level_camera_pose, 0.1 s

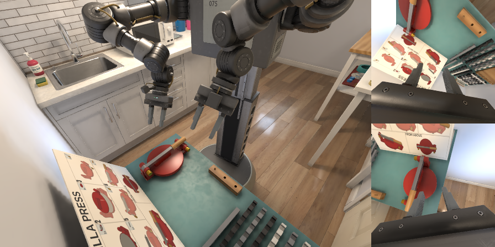R -161 478 547, -22 82 -54, -93 0 37, 44. L 28 354 361, -43 81 -40, 85 21 -48, 51. Base. Camera 627, -4 67 74, 100 7 0
R460620387478582446407500537044 L507589340457581460585521452051 B500500500

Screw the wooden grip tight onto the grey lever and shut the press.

done
